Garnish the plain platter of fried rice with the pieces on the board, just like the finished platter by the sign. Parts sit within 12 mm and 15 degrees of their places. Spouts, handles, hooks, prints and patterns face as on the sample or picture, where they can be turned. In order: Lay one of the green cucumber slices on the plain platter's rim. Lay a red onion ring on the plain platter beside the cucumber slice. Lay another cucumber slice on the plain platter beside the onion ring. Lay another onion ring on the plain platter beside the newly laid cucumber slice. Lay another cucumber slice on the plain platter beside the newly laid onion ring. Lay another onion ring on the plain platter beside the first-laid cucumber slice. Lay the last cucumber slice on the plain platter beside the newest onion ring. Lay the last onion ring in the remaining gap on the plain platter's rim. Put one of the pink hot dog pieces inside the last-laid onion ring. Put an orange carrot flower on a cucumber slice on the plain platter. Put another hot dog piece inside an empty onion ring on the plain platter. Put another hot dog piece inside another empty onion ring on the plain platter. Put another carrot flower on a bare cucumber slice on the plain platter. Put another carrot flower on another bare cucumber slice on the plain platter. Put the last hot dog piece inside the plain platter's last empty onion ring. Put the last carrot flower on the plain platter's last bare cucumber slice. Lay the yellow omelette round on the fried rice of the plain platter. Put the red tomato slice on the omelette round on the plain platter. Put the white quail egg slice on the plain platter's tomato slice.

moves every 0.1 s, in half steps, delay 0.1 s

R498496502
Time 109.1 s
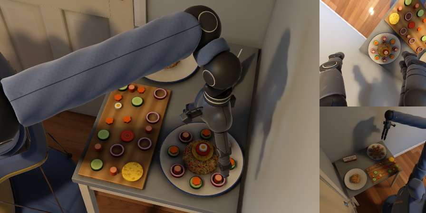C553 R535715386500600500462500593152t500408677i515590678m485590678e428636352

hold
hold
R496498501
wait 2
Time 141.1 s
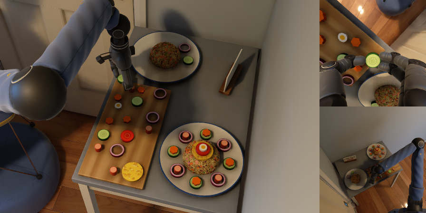C553 R475779495499600501458499591031t500471659i515524660m485525660e438667394

R549478567500464500500
R548482565500464498500
R546486565500466498500
R546488565502466498500e536494565
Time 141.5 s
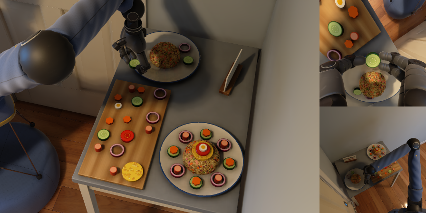C553 R485776508499600500439499579031t500471659i515524660m485525660e441660407

R547492567502466498500e545510558
R548494565502466498500e552524556
R546496565500466498500e545518560
R546496565500466498500e542514564
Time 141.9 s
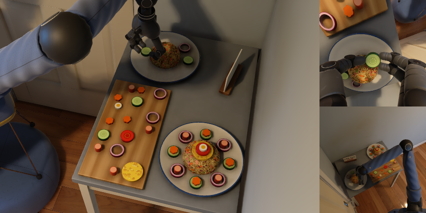C553 R497775524498600500418499558031t500471659i515524660m485525660e451661426

R545496567500466498500e544520562
R547500567502464498500e537518567
R548504565502464498500e538524565
R545506567500466498500e539528567
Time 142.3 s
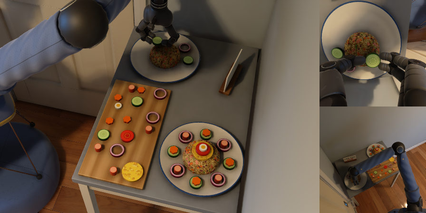C553 R506776536498600500407498537031t500471659i515524660m485525660e457662438

R546510565500466498500e536526571
R541518560500468498500e538536561
R533528548500476498500e537540549
R522532531502484498500
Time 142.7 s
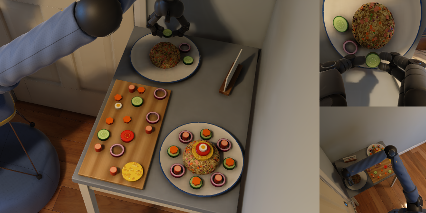C553 R517780551498600499401498512031t500471659i515524660m485525660e466670455

R507528514
R498518502
hold
hold
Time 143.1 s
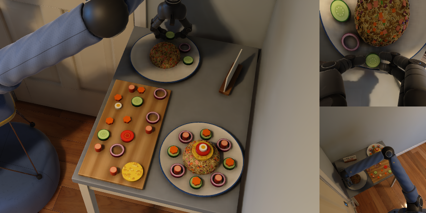C553 R518785552498600500400498509031t500471659i515524660m485525660e468672457

R498496502
hold
R498506500
R498520498
R498528498
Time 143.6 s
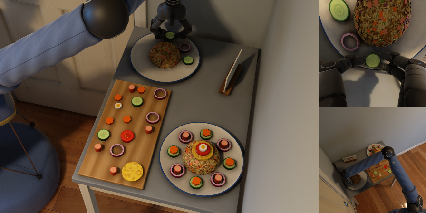C553 R518786552499600500400499509031t500471659i515524660m485525660e468672456

R498526500
R496516499
hold
hold
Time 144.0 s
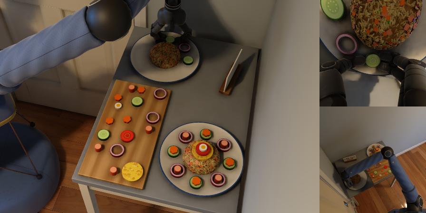C553 R518791552499600500400499509031t500471658i515524660m485525660e470675456

hold
Rt500502499i500499499m500499499
R498498502t500499500i500499500m500499500
Rt500498500i500502500m500502500
R498494502t500497500i500503500m500503500
R498486500t500496500i500505500m500504500
R498474500t500496500i500506500m500505500
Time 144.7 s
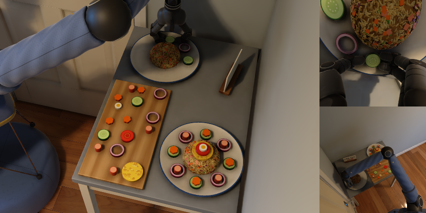C553 R518791552499600500400498509036t500469658i515526660m485528660e470675456

R496454499t500498500
R495440493498498500500e486480497
R491436463498492500500
R487444434500486500500
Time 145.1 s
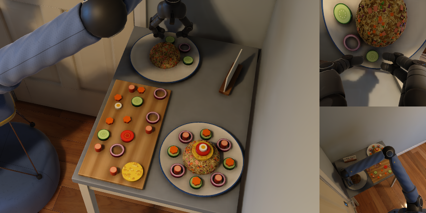C553 R518781551499600500400499508043t500466658i515531660m485532660e467671456

R484458411500482500500
R481474404500480500500
R482486402498478500500
R482492400498478500500e481510416
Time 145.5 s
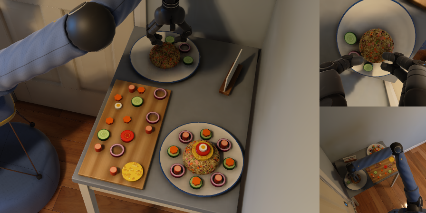C553 R515774531499600501400499494043t500466658i515532660m485532661e461667439

R482496400498480500500
R482500400498480500500
R482502402498478502500e459490432
R482504400498478502500e457490434
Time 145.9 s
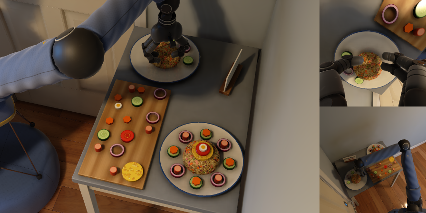C553 R511775507499600501403499476043t500466658i515532660m485532661e453668415

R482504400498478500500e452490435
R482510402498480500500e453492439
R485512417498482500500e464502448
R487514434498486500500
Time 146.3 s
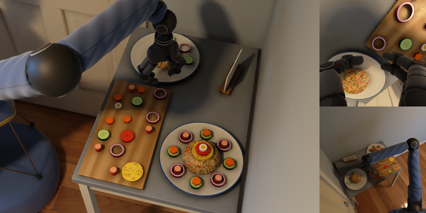C553 R508776488499600500407499463043t500466658i515532660m485532661e444666404

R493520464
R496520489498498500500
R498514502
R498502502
